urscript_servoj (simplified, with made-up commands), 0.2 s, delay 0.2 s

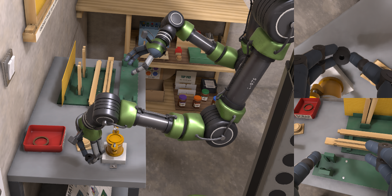R joints -1 -9 127 56 -89 61, 508 -81 182, 70 32 -64, 41 -91 0, 70, tips 0 -44 146, 12 43 146, -12 42 147. L joints 16 10 98 28 -78 136, 565 312 55, 0 0 -100, 87 -48 0, 17, tips 0 17 144, 12 -17 146, -12 -17 146. Torso joints 714. Base. Camera 301 1189 920, 9 -82 -57, -98 -16 8
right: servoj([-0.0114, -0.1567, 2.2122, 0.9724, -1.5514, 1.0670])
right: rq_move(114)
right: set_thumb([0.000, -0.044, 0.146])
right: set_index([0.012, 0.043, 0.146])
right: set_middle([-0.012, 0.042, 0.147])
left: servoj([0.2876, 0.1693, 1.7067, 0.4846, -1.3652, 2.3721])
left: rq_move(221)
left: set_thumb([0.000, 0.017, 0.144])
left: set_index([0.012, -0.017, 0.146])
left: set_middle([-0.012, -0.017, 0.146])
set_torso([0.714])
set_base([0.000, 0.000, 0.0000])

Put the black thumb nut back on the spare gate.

right: servoj([-0.0113, -0.1573, 2.2132, 0.9725, -1.5516, 1.0673])
right: set_thumb([0.000, -0.045, 0.146])
right: set_middle([-0.012, 0.043, 0.147])
left: servoj([0.2229, 0.0527, 2.0602, 0.3611, -1.5019, 2.6429])
left: rq_move(252)
left: set_thumb([0.000, 0.004, 0.139])
left: set_index([0.012, -0.006, 0.142])
left: set_middle([-0.012, -0.005, 0.142])
set_base([0.000, 0.000, 0.0001])
